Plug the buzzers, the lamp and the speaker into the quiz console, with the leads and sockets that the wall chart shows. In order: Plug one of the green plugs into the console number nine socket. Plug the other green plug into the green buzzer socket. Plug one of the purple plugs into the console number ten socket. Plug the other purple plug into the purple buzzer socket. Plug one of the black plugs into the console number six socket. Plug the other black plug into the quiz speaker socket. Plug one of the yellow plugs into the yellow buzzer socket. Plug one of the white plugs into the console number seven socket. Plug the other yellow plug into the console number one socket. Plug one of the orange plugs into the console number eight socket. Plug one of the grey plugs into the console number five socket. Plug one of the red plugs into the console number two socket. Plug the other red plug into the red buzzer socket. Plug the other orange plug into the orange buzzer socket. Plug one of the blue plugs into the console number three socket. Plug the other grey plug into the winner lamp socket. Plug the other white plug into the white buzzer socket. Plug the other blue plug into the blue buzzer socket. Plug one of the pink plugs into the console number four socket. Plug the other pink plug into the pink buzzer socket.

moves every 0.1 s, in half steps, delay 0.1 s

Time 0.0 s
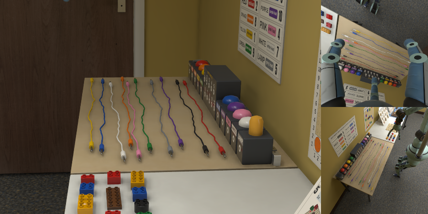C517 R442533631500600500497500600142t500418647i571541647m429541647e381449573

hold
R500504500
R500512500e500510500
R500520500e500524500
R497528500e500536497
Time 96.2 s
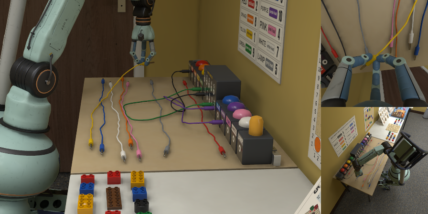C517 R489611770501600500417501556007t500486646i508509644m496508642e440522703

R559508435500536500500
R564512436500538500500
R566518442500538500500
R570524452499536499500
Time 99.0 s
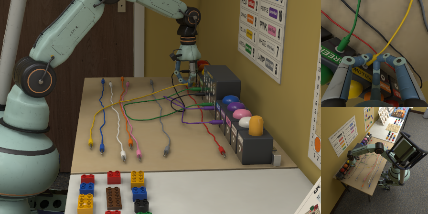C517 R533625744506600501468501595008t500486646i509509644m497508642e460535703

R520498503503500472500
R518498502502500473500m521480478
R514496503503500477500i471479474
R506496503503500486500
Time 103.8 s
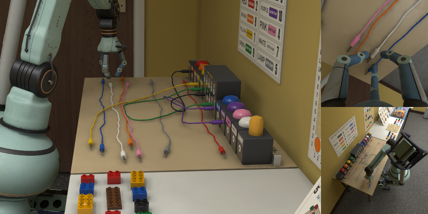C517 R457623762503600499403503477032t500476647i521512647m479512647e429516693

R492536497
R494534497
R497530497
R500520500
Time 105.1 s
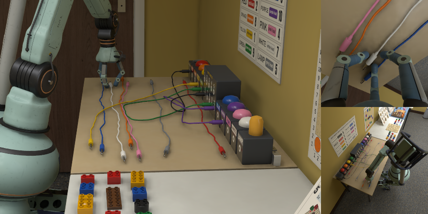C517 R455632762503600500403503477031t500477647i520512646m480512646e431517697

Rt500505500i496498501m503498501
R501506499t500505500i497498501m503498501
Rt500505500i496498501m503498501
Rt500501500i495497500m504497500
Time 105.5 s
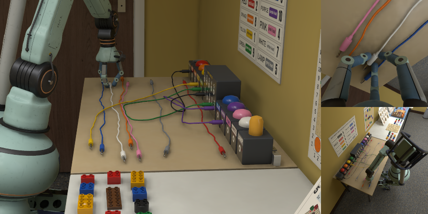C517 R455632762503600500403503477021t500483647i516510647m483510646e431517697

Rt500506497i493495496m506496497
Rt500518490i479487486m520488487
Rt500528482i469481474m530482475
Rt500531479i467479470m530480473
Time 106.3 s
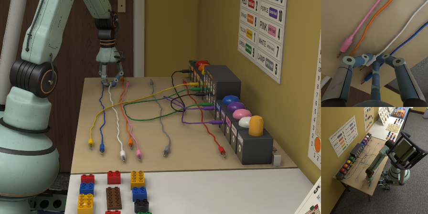C517 R456632762503600500403503477007t500487646i507509644m495508642e431517697

Rt500529480i475476474m519479481
hold
R503496497i472480473m524481477
R509482492
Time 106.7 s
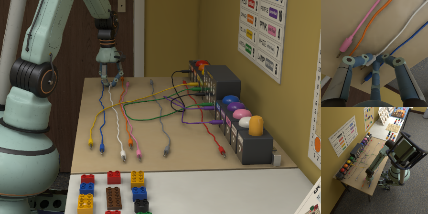C517 R456632762503600500403503477007t500486646i508508644m495508642e431517697

R517460486500506500500t500527483i474481477m521483480
R525442479501518499500t500521488i480484484m515486487
R530432474501528499500
R539424468501534499500
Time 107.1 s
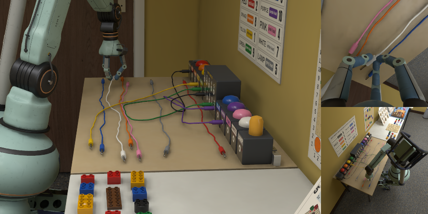C517 R459624759504600500402504483007t500486646i507509644m495508642e429515691

R546432461500536500500t500523486i478483482m517485485
R552446450500536500500t500526484i475481478m520483482
R559464440501536499500t500528481i473480474m522482478
R564482434501538499500t500530480i471479472m524481476
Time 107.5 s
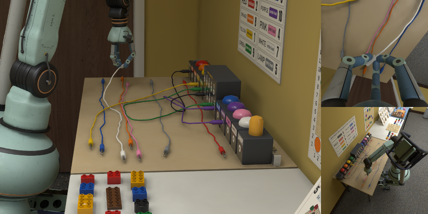C517 R469610751504600500400504509007t500486646i507509644m495508642e424513683

R562498432500538500500
R564506431500538500500i472479473
R564508431500536497500
R564510431500536497500
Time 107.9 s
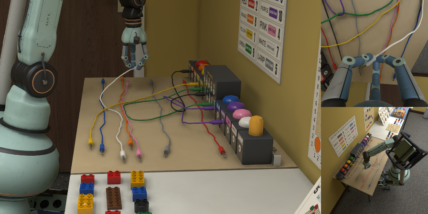C517 R484608734504600501408503540007t500487646i507509644m495508642e422512680

R564510431501536499500
R564510431500536497500
R564508431500538497500
R565510429501538499500
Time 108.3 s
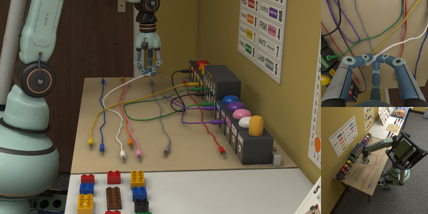C517 R498610719505600501423503563007t500487646i507509644m495508642e424512682

R565512432501536499500
R568516435500536497500
R571524441500536497500
R575532448501538499500
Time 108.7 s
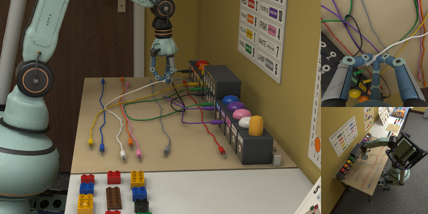C517 R512613705506600502443502582007t500487646i507509644m495508642e431515684

R570536458500534500500
R560536470500528500500
R546530481500518497500
R533522488500508497500t500527483i475480477m521482480
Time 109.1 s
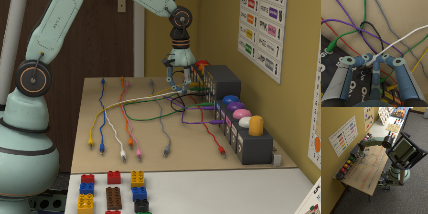C517 R527620696505600501464501593007t500487646i507509644m495508642e444520685

R517512495t500521488i481484484m515486487
R506506497
hold
Ri480484484
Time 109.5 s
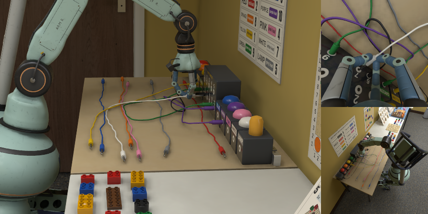C517 R530623695506600501465501594007t500486646i507509644m495508642e449522685

hold
R507504502500500503500
R515508505498500507500
R521510505497500508500
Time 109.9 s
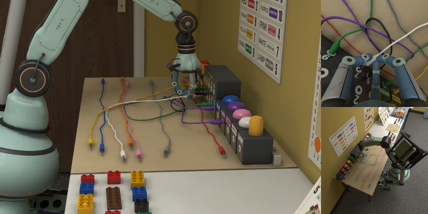C517 R530623695506600501465501594007t500486646i507509644m495508642e449523685

R520506503
R514500500
hold
hold
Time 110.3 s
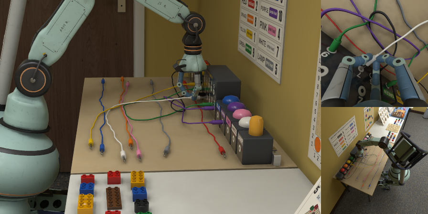C517 R534624696502600500465501594007t500486646i507509644m495508642e455526686

R501500501
R507500502
R514500500
R518500502
R521500502500500497500t500523486i478483482m516485485
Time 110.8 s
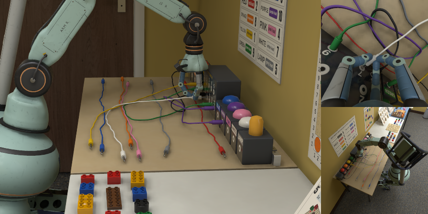C517 R536624696502600500465501594007t500486646i508509644m495508642e456527686

R520500500502500490500t500526484i475481478m519483482
R517500500503500480500t500528482i472479474m522481479
R518500502502500473500t500529480i471478471m523480477
R520498503502500470500m522480477
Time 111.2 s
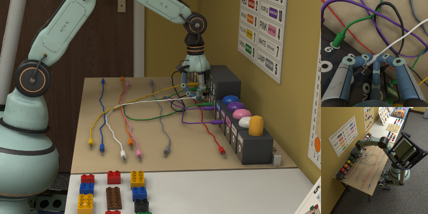C517 R538624696508600501465502594008t500487646i508510644m496509642e455526686

R523500503502500473500i471478472
R520500503502500479500
R510500502502500487500
R501498501502500493500
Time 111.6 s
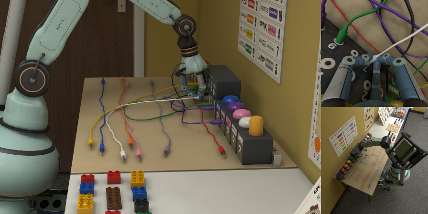C517 R540624696525597502466507594007t500487646i508510644m497509642e450523686

R500498500
hold
hold
R501500501500500497500t500526483i474481477m521484480
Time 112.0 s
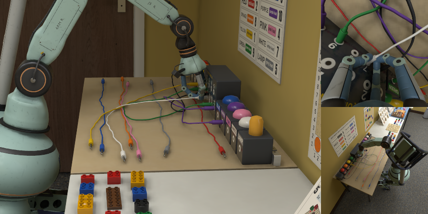C517 R540624696527596502466507594007t500487646i508509644m497509642e448522686

R499500501500500494500t500513492i487489490m508491492
R497500503502500493500t500496499i505499501m491502502
R494500503500500492500t500490501i512503503m484505504
R494500503502500490500t500490501i515504503
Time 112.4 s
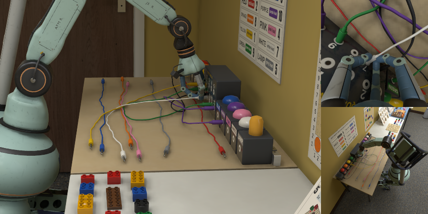C517 R540624697531595503467508594010t500484645i508509644m494508642e447521686

R491498503502498490500t500491501i515504503m489503503
R489486500500500494500t500497500i507502501
R482472495501504499500i501500500
R469466482506512503500t500502500i498499500
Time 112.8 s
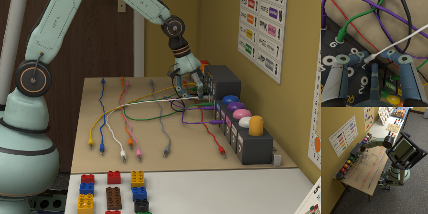C517 R538622697536593503467509594034t500475646i523513647m481512646e443519685

R457464467507522507500
R447472451508530509500
R445486439511534509500
R443496432511536512500
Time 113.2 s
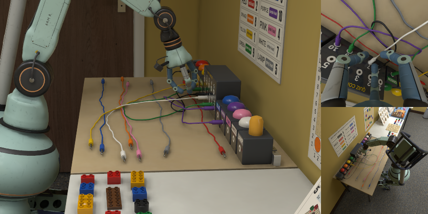C517 R528616689532595503484502599031t500477646i521512647m480512646e433515683

R444502429510536510500
R445506428510538510500
R445504428508538511500
R446504430508536511500
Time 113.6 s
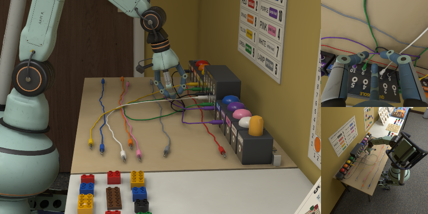C517 R516616673526596503512494599031t500477646i521512647m480512646e425513682

R446504430507536510500
R444506429505538511500
R445506428505538511500
R446504430504536510500
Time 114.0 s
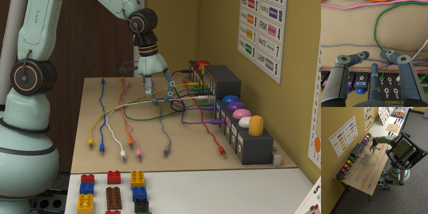C517 R504617658520598503539490591031t500477646i521512647m480512646e422512683

R445504428504536510500
R445506428504538510500
R445506428503538511500
R445506428503538511500
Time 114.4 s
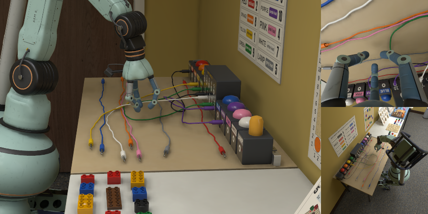C517 R492618643514599502564489576031t500477646i521512647m480512646e421512684

R442506428501538510500
R444506427501538510500
R444506427501538510500
R445506425500538511500
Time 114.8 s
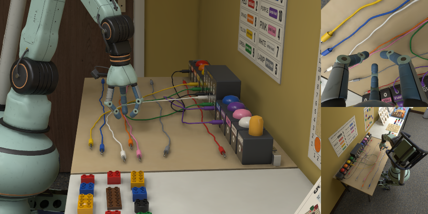C517 R479619627508600502583492555031t500477646i521512647m480512646e424513682

R445506428500536511500
R445506428498536510500
R445506428498538510500
R450504437498534510500
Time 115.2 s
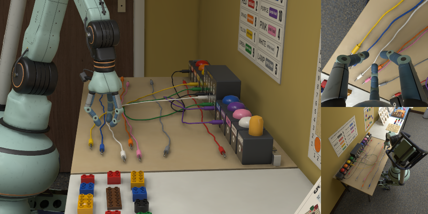C517 R467621612502600501595498530031t500477646i521512647m480512646e429513676

R460504447497526508500
R471504461497518506500
R482502476498512504500
R492500489
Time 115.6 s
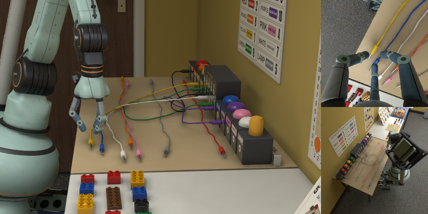C517 R459621602497600501599503512031t500477646i521512647m480512646e432514670

R497500497
hold
hold
R503508509500496500500
R504516518500492500500
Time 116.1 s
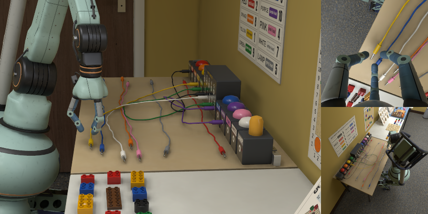C517 R458621601496600501599504511031t500477646i521512647m480512646e432514669

R505526523500488500500
R504534521500486500500
R501538513500488500500
R500534506500492500500
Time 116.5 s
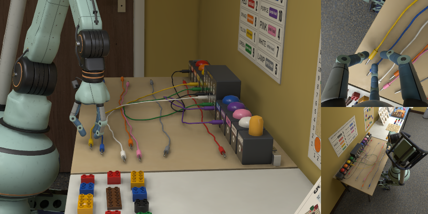C517 R459627605496600500598504519031t500477646i521512647m480512646e433514669

R501526501
R500514500
R500508500
Rm499500501
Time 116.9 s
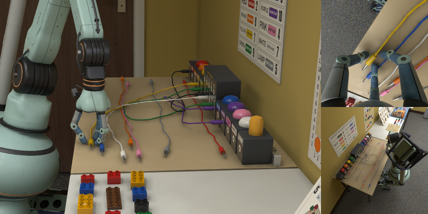C517 R459632606496600500597504522031t500477646i521511646m480512646e434515667

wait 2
Rt500504500i496499501m503499501
hold
Rt500505500
R497508500t500505500i496499500m504498500
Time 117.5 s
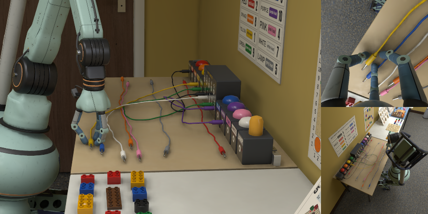C517 R460632605497600500597503522027t500479646i519510646m481510646e434515667

Rt500504500i496498500
Rt500505500i496498500m503498500
Rt500499500m503498501
Rt500505498i495497498m505497498
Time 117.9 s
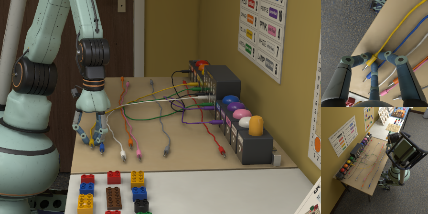C517 R460632605497600500597503522019t500484647i516509646m485509646e434515667

Rt500517491i481489488m519489488
Rt500528483i470483476m529482476
Rt500530480i469481473m530480474
Ri473480475m522481480
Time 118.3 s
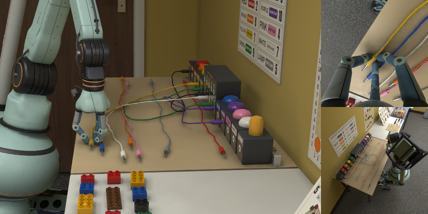C517 R459632605496600500597504522008t500486646i509508644m494508642e434515667

Ri474480476m519480481
Ri475479477
Rm518479481
R506498506
R511488514
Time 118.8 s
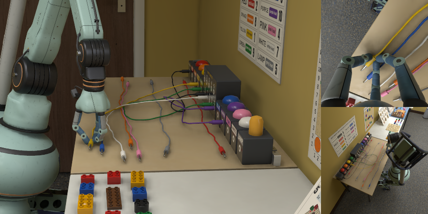C517 R459632605496600500597504522007t500486645i508508643m496508642e434515667

R519472529500494500500t500526483i475483478m521483480
R529456544501482499500t500521488i481486485m515486487
R537450556501472499500t500521489m514486488
R542448567501466499500t500522488i480485484m516485486
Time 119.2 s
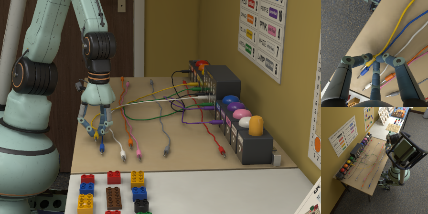C517 R463627611496600500596504528007t500486645i508508643m496508642e431514673

R546454575501464499500t500525485i476483480m519484483
R551460582501462499500t500528482i474482476m522482479
R550470585503462497500t500529480i472481474m523481477
R552476589504460499500t500529481
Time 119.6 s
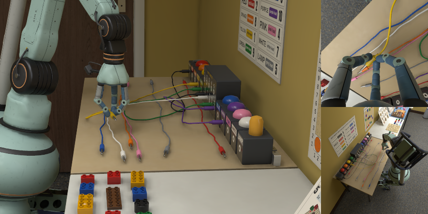C517 R473617627497600499585503552007t500486646i508508643m496508642e423513683

R552482586503462500500t500528481
R553482587501462499500
R552482589503462497500
R550482587504462499500
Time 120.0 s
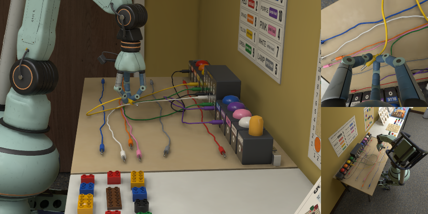C517 R484612646497600498567503575007t500487645i508508643m496508642e418512686

R550484587504462499500
R552484586503462497500
R552482589503462497500
R553482590501462499500
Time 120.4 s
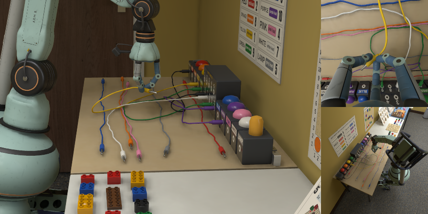C517 R495608665499600499543502590007t500487645i508508643m496508642e418512684

R553484590501462499500
R552484586503462500500
R553486587504462499500
R555492583503462497500
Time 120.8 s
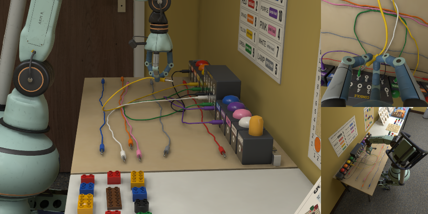C517 R506604685499600499515501599007t500487645i508508643m496508642e425513683

R560502581501462499500
R565514576501462499500
R565526565501464499500
R558532549501470499500
